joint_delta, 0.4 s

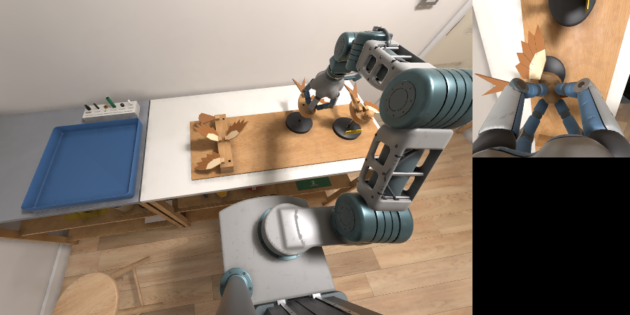R joints 94 -85 25 87 0 57 -144, 511 -238 186, 18 -2 -98, -70 70 -15, 25, tips 0 -21 156, 22 0 157, 0 23 157, -22 0 157. Torso joints 583. Base. Head -8 61. Camera 5 154 736, 48 -7 -87, -14 -99 0

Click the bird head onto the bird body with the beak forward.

R501499505505500490500485t500511495i476501487m501476487r522501488 B500500500 E499500
